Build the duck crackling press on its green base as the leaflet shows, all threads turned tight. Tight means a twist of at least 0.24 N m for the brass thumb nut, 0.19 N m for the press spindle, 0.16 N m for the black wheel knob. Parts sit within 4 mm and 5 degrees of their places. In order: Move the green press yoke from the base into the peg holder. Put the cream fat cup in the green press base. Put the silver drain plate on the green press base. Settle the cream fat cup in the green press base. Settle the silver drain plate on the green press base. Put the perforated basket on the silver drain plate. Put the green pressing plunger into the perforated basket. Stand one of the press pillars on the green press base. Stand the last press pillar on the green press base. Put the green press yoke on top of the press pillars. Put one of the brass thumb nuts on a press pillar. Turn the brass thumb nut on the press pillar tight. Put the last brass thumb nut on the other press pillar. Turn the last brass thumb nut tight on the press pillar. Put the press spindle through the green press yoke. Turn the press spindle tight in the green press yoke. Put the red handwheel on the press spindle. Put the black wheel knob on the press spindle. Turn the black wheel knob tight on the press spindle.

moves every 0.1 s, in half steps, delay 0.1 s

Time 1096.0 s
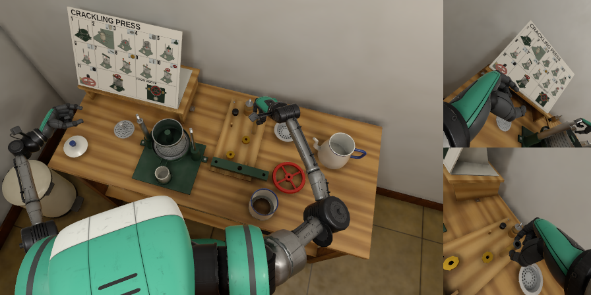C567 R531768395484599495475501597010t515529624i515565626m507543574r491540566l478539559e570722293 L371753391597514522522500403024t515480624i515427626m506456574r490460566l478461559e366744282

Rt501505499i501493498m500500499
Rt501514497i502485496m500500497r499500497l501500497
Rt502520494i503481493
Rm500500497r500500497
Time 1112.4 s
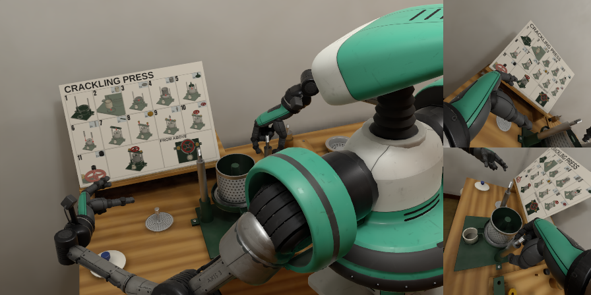C533 R516691533495598481404500528025t515519624i515574626m507543574r490540566l479539559e624662522 L416694503573514567567500426096t515512623i523395624m506398626r490460566l478461559e467685406

R501488503 L529490498497502505500t500491502i500511501m500511500
R503474506 L557480497494504510500t500486501i500512500
R505452512 L588472494490508517500t500487501i500511500m500511500
R506438517499502502500 L607466493488512525500t499490500i500510500m500511500
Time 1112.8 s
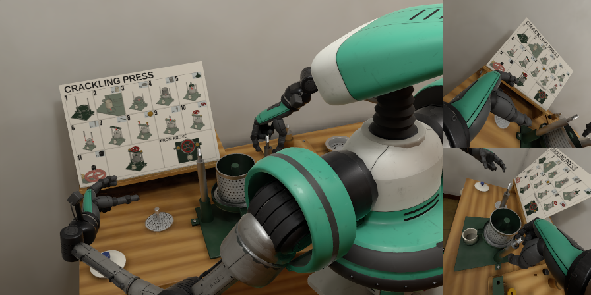C533 R516689534495598481404500528025t515519624i515574626m507543574r490540566l479539559e624662523 L422692503573518565566501425084t516504625i523405626m506404626r490460566l478461559e469687401

R513450521491510509500 L619468493486514529500t499492499i500506500m500505499
R523470529482520515500 L621474497485514531500t500497500i500504500m500505500
R535476540473530524500 L625482501482514531500t500497500
R543472547467538530500 L625488506481516533500t500496500i500503500m500504500
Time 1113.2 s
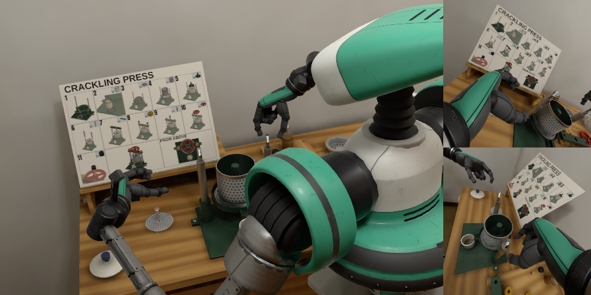C533 R519679538488596476406497535025t515519624i515574626m507543574r490540566l479539559e626659523 L445687501573539556559506420064t515492624i523414625m506413625r490460566l478461559e473689388

R546470549465542533500 L624492508483516534500t501485499i500508500m500508499r500499498l501500498
R546470549465542533500 L623496509484516532500t500498500i500502500m500502500r500500501l501500500
R544470548464540532500 L624498512483514530500t500503500i500498500m500498500r500500501
R543470547464540532500 L622498516483514530500
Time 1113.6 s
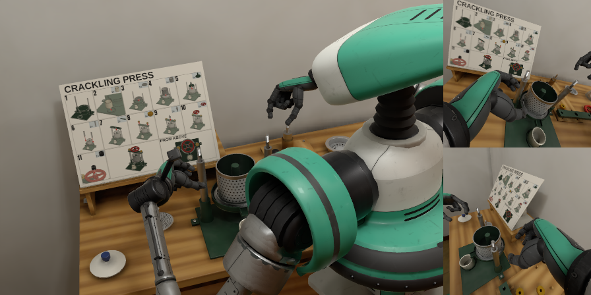C533 R527672548458582462422489562025t515519624i515574626m507543574r490540566l479539559e641659517 L471686502565563543549508413048t515483624i523420625m506420625r490460565l479460559e471686382

R542470549464540532500 L623498518483514530500
R541472546465540531500 L623494518485514531500
R538476539469536526500 L622490520486512529500
R531480531476530523500 L621490522487512527500
